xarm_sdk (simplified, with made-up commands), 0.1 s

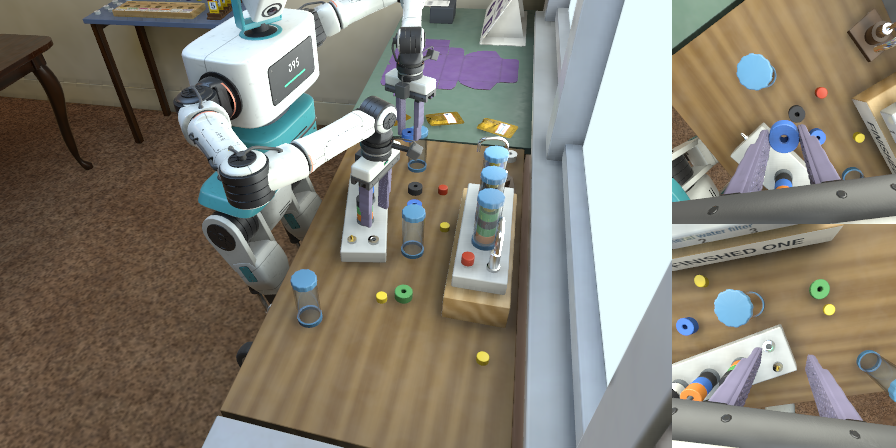R 416 -148 172, -5 1 -100, -14 -99 -1, 64. L 375 186 185, 1 0 -100, 97 -25 1, 41. Base. Camera 795 -985 946, -38 65 -66, 89 45 -7
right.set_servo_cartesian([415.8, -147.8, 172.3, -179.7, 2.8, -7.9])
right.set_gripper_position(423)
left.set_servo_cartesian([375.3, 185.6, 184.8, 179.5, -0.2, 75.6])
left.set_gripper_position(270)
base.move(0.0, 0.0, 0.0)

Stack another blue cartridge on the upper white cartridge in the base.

right.set_servo_cartesian([448.7, -175.5, 137.3, -179.7, 1.7, -3.9])
left.set_servo_cartesian([332.4, 153.3, 189.8, 179.9, 0.1, 75.6])
left.set_gripper_position(8)
base.move(-0.2, 0.0, 0.0)
